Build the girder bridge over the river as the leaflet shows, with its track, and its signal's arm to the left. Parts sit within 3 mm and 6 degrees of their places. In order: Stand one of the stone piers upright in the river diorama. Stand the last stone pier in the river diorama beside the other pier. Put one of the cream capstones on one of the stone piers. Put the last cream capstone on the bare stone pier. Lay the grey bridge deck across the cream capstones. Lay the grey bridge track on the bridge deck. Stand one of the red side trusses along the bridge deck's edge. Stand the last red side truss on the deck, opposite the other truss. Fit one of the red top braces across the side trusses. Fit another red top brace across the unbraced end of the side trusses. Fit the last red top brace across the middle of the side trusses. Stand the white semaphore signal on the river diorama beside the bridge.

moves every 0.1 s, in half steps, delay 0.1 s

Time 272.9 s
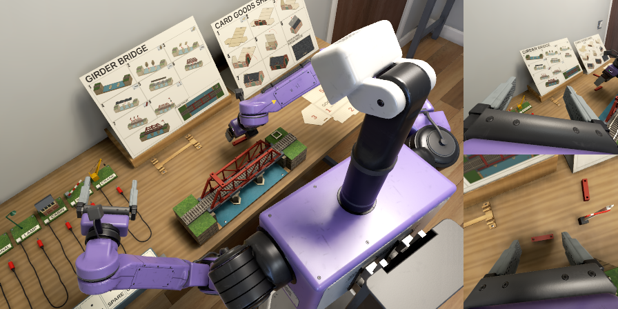C554 R485727438477588542587500549080e573647433 L411671360488509599593536508094e467732321

hold
hold
R497524508497500500500
R492548514
R490562520
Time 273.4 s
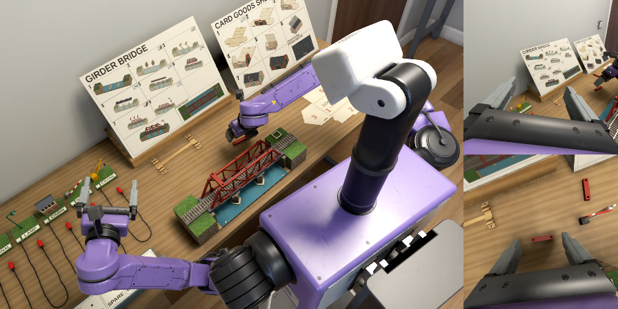C554 R485728438477588541587500549080e573648433 L411671360488509599593536508094e467732321

R490558520
R492546514
R496534509
R496520505
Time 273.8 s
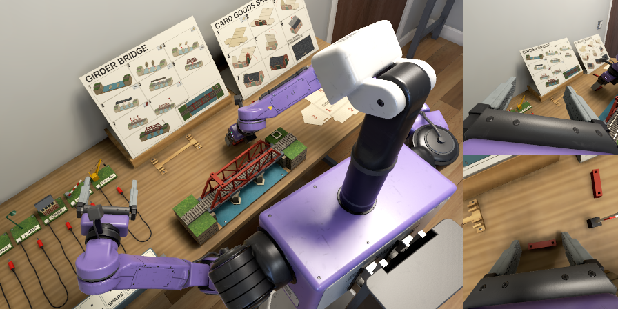C554 R483738441477589540587500549080e571653434 L411671360488509599593536508094e467732321

hold
hold
R500500500500500500465
hold
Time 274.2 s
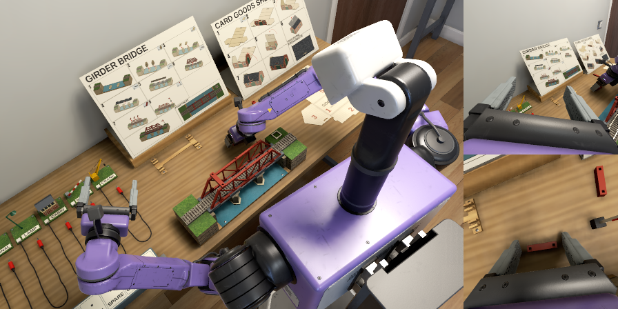C554 R483740442477588541587501549080e570655434 L411671360488509599593536508094e467732321

hold
hold
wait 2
R500478500500498500500
R500456500500494500500
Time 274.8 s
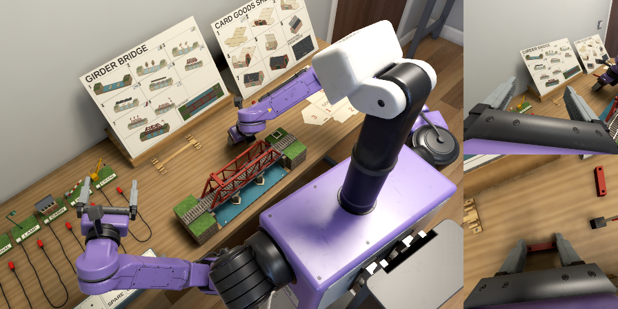C554 R483739441477588540587501549057e570655434 L411671360488509599593536508094e467732321

R501436496500480500500
R501430491500466500500
R501430488500456500500
R502434484498450499500
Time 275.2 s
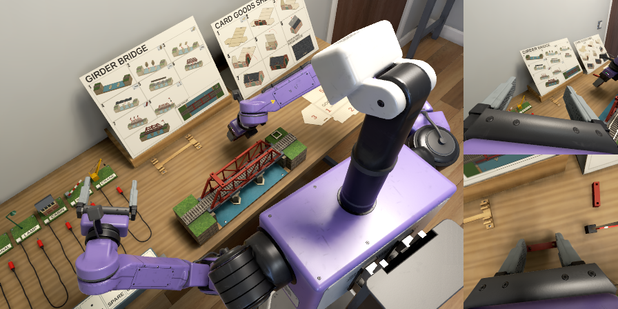C554 R483730441472588538581500559057e574651434 L411671360488509599593536508094e467732321

R504440481498450499500
R504444481500448500500
R506450477500450500500
R508452476500450500500
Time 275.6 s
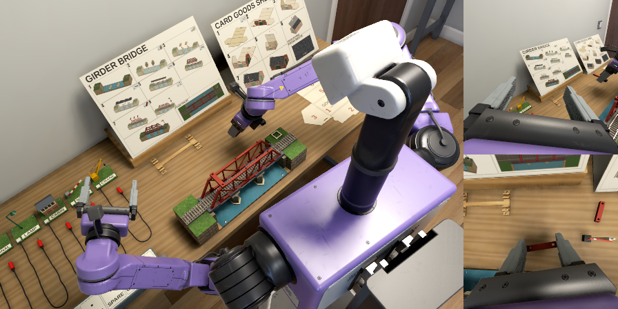C554 R484719437462589527558500581057e584646435 L411671360488509599593536508094e467732321

R509454474498450499500
R511456471498448499500
R512460469498448499500
R513462468500448500500
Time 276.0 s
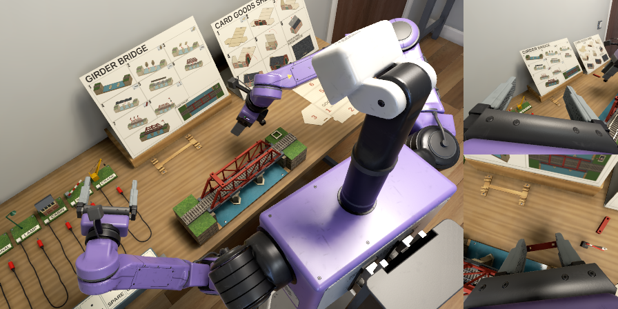C554 R485713434457589517537500593057e589645435 L411671360488509599593536508094e467732321

R515464466500450500500
R515464466500450500500
R517464466500450500500
R520468462501448498500
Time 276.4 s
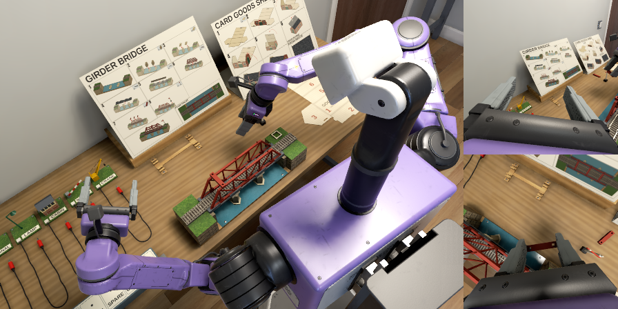C554 R487707428454589504510500600057e594644434 L411671360488509599593536508094e467732321

R522470459501448498500
R522472456500448497500
R523472455498448499500
R524474453498448499500
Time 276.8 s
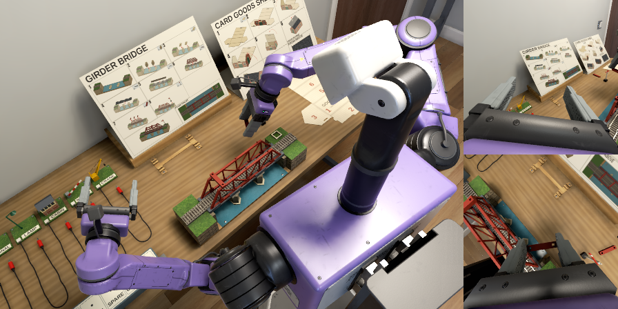C554 R491702421456589490478500597057e598644434 L411671360488509599593536508094e467732321

R528478451500448500500
R531480446500450500500
R535486441500450500500
R537494438500452500500
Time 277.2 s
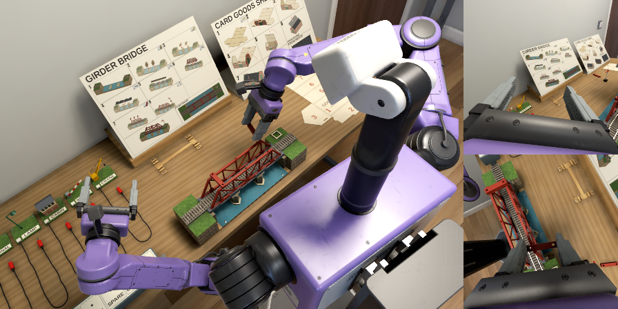C554 R496698413460589479451499587057e601644434 L411671360488509599593536508094e467732321

R533510445500460500500
R527524456498474499500
R517524473498486499500
hold
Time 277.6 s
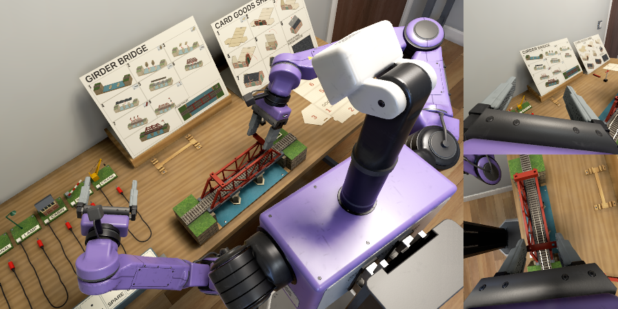C554 R500700405465589472437500578057e602645434 L411671360488509599593536508094e467732321

hold
hold
hold
R499504502494502508500
R500506503488502513500
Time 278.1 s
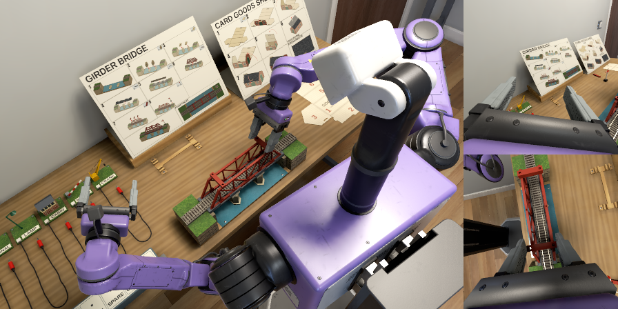C554 R501701404465589471436500577057e602646434 L411671360488509599593536508094e467732321

R500510503488502513500
R502512501
R500516500
R498518499
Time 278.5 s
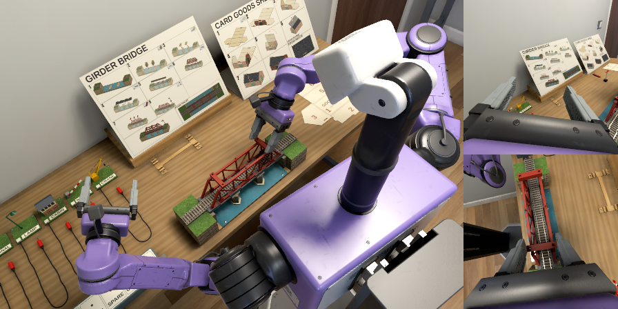C554 R501703405460585467437500577057e606650435 L411671360488509599593536507094e467732321

hold
hold
hold
R502504501500500500515
hold
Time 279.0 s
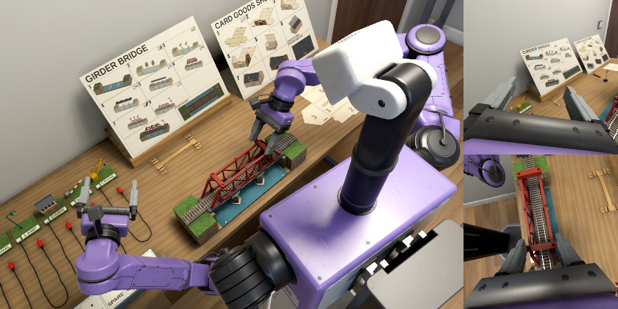C554 R501704405459585466437500577057e606651435 L411671360488509599593536508094e467732321

hold
hold
hold
R500502500
hold
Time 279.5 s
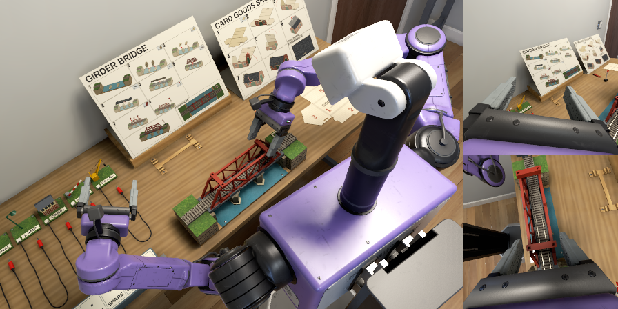C554 R501705405459585466437500577072e606651435 L411671360488509599593536508094e467732321

hold
hold
R506482505
R512466514
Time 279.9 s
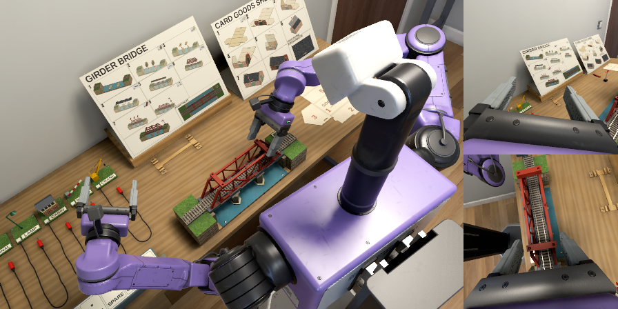C554 R501705405459585466437500577072e606651435 L411671360488509599593536508094e467732321

R518462540498502503500
R517472569496504505504
R517492599493508510500
R515508619491510513506
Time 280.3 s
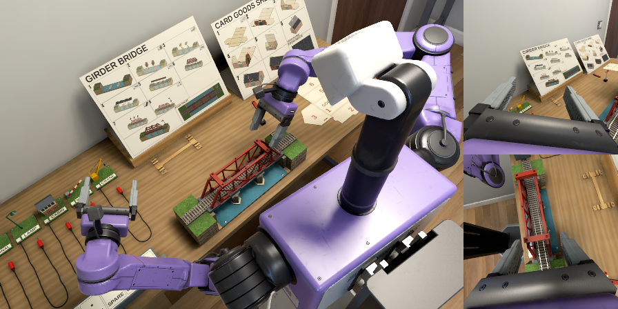C554 R503700413457583466438500578076e611651434 L411671360488509599593536508094e467732321

R512524630488512516500
R511532634487514518500
R509538635489516519500
R507540633488516521500
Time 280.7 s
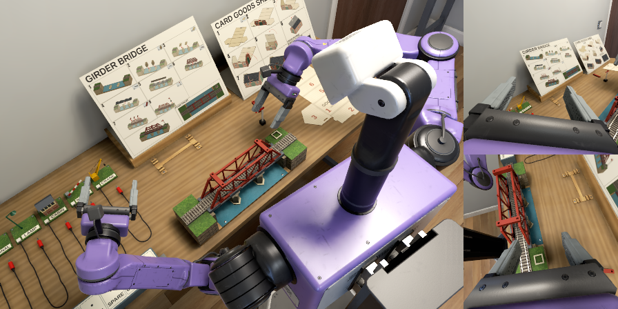C554 R505703432448577464443500582079e615656433 L411671360488509599593536508094e467732321

R505544632488516521500
R504546631488516521500
R502550630489516522500
R501554629490516520500
